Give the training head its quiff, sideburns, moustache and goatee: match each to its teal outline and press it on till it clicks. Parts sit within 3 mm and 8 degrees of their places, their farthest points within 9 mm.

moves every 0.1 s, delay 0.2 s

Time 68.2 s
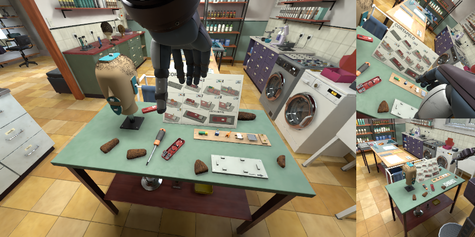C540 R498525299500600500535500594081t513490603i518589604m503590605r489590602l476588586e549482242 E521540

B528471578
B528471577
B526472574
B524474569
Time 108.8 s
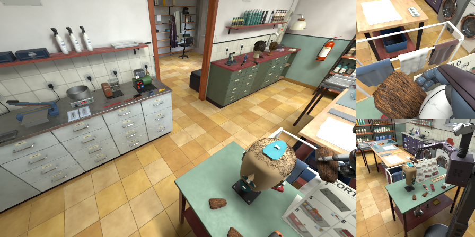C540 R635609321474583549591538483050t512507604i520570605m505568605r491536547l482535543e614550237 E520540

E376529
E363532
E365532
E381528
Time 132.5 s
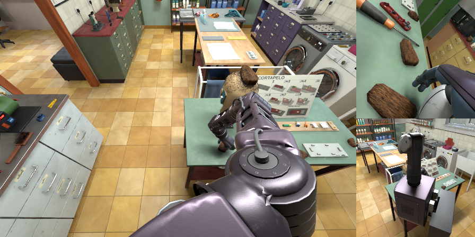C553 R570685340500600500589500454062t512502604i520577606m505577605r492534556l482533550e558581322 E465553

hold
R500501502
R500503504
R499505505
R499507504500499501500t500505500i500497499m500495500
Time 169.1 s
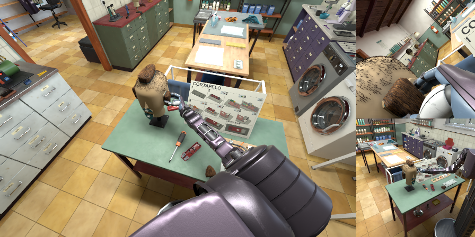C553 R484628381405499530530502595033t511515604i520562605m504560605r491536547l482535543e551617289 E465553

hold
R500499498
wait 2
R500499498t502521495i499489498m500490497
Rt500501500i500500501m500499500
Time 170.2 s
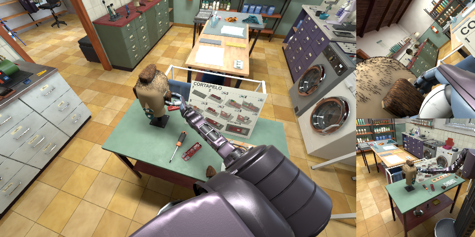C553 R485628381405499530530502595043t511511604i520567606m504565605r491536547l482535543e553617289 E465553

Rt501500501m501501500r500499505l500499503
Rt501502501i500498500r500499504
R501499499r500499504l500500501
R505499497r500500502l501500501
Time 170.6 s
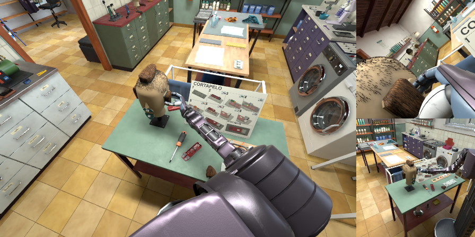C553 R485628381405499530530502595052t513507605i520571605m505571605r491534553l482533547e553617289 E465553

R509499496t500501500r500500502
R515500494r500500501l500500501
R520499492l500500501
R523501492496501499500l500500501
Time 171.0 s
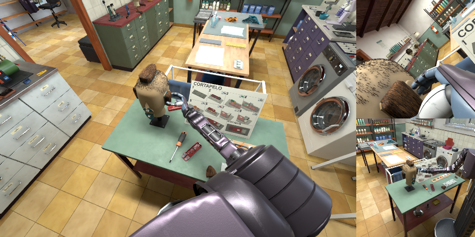C553 R489627380405499530530502595051t513508605i520571605m505571605r492534555l482533548e556616288 E465553

R523504493490502499500i500499500m500499500l501500502
R527510494486503498500t500504500i499498500m500498500
R534516494483505497500t501517498i499491500m500491499r500500498l501500500
R540521494482505496500t500505500i500497500m500497500r500500499l500500501
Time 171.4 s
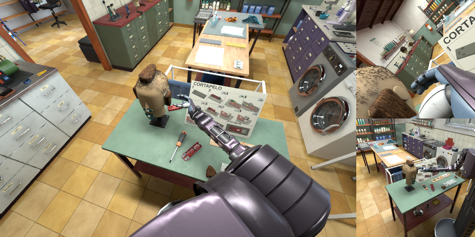C553 R499630377405504532532513594049t513508605i520570605m505570605r492534556l482533550e565613284 E465553

R544524493481505496500t501519496i499489498m500489497r500500498l500500499
R546526493482506496500t499494500i500501500m500502500r500500501l500500501
R547526493482506495500e529473502
R548526491483506494500i501505501e528471505
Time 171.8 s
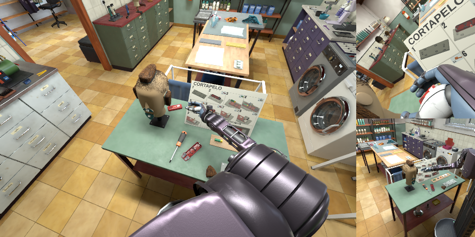C553 R517640375409518536540534585026t514523603i519561604m505561604r492534554l482533549e577606282 E465553

R547526490484506493500t500495501e524470506
R547526489484506493500
R546524488485507493500
R546523486485507492500
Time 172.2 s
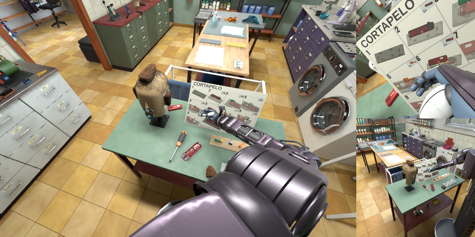C553 R537651371414535537551549571041t513512604i520566605m505567605r492534555l482533550e587594284 E465553

R546523484485507492500
R547522482485508492500
R546520480486508492500
R545519478486508491500
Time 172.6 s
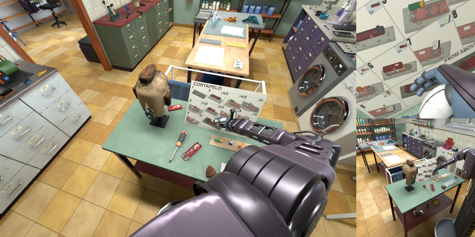C553 R557662366423551537563556554041t513512605i520566605m505567605r492534555l482533550e592584287 E465553

R544517476486508490500
R543516474486509490500e504484507
R543514471487510490500
R542512469487511490500
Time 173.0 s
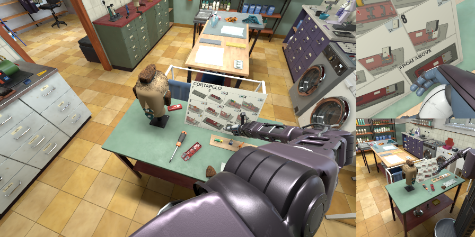C553 R577670356435568534575556535041t513512605i520566605m505567605r492534555l482533550e594577289 E465553

R542511467487511490500
R540509465487511490500
R539508463488511490500
R537506461488512490500e503493498
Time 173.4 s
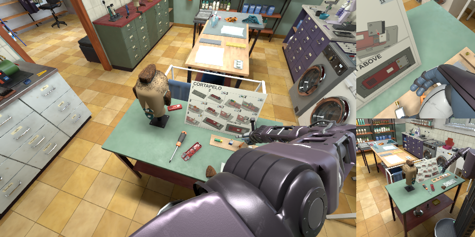C553 R595675343450581529586549513041t513512605i520566605m505567605r492534555l482533550e596573288 E465553

R536505460488513490500
R535503459489514490500
R533502458489514490500
R532501458489514491500
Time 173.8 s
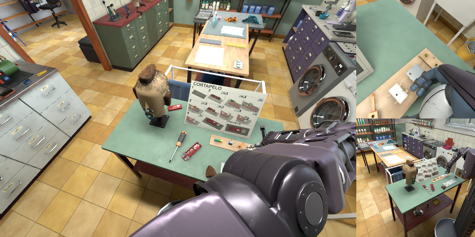C553 R611678327466591523592537490041t513512605i520566605m505567605r492534555l482533550e598571286 E465553

R529501459490515491500
R527502460490515491500
R525502461490516491500
R523503464491516492500
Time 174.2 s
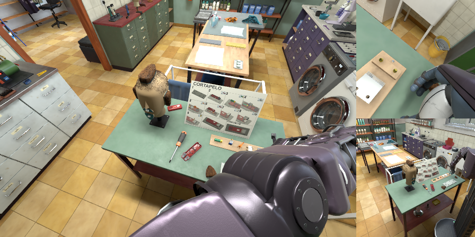C553 R625679310482597515591522466041t513512605i520566605m505567605r492534555l482533550e599571283 E465553

R520505467492516492500
R516507473492515493500
R511508481493514494500
R506508488495511496500
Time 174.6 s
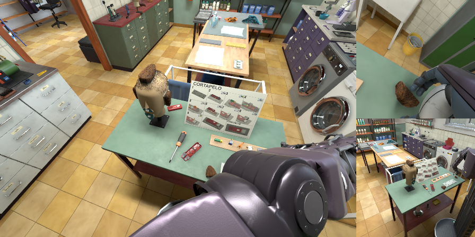C553 R634681297495600506583507445041t513512605i520566605m505567605r492534555l482533550e598577279 E465553

R501507494497508497500
R499505498498504498500
hold
hold
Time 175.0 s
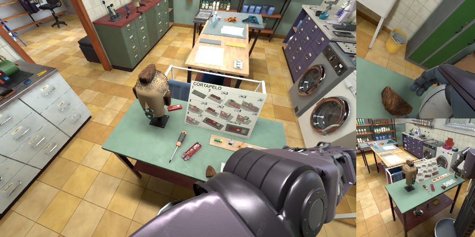C553 R637685293500600500576501435041t513512605i520566605m505567605r492534555l482533550e595585278 E465553

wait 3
R498498501
hold
R498498501
hold
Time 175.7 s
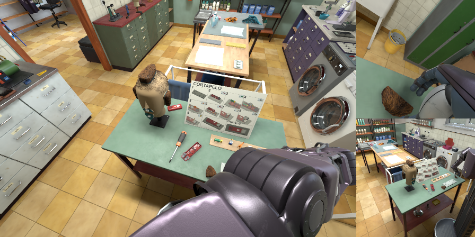C553 R637685294500600500576500435041t513512605i520566605m505567605r492534555l482533550e595585278 E465553

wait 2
R499503499500501500500
R499508499t500504500i500496500m500495500
R498512499500501499500t500508499i500497500m500497500l500500499
R498513500500501499500t500504500i500496500m500496500l500499500
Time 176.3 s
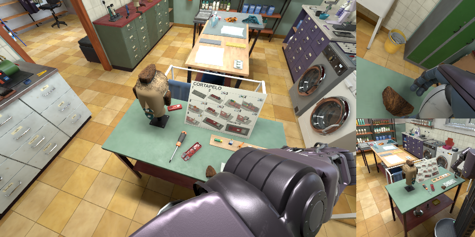C553 R637686293500600500575500434040t513513605i520565605m505566605r492534555l482533550e594587278 E465553

R498511499t500510498i499495499m500496499r500500499l500500499
R498508500t500499500i500499500m500500501r500501500l500500501
R498505500m500500501r500500501
R498503500m500501501r500500501
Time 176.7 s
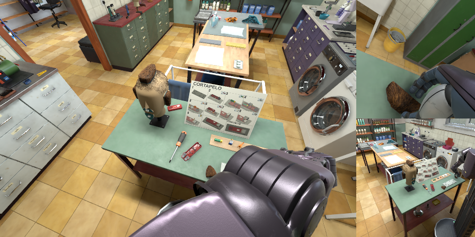C553 R637691293500600500575500433027t513521604i520560605m505561605r492534555l482533550e589594278 E465553

hold
R498499500l500500499
hold
Rt500505500i500495500m500494499
hold
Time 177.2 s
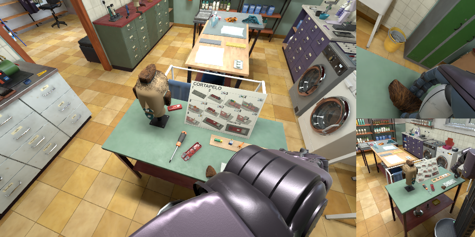C553 R637692293500600500575500433033t513517604i520562605m505562606r492534556l482533550e588596279 E465553

Ri500495500m500494500
Rt500504500i500494500m500495500
Rt500503500i500495500m500495500
Rt500501500i500494500m500495500
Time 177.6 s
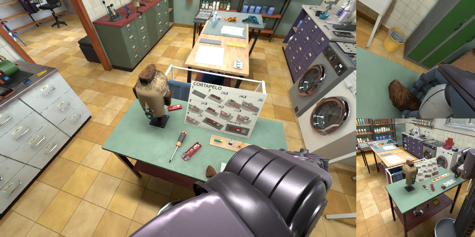C553 R637692293500600500575500433021t513522604i520556606m505556605r492534556l482533550e588595279 E465553

Rt500505499i499497499m500498499r500500499
Rt501515495i499493497m500495497r500500498l501500499
Rt503526491i498490496m499491495r500500497l501500498
Rt503527490i498488496m499489495
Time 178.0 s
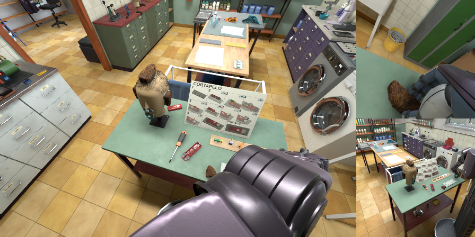C553 R637692293500600500575500433019t512522604i520553605m505553605r492534555l482533550e588595279 E465553

R499496499i498487495m499488495r500500498l501500498
R499492499i498486495r500500498l500500498
R499485500r500500498
R498478500r500500498l500500498
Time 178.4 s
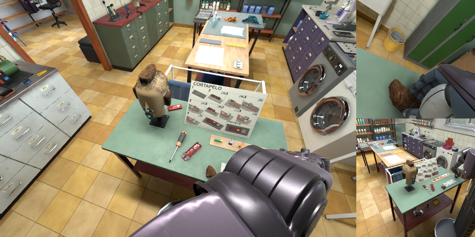C553 R637691293500600500575500433016t513524604i520554605m505553605r492534553l483533547e589594278 E465553

R498477500
R498482500r500500498l500501498e511478505
R498489501
R498494501
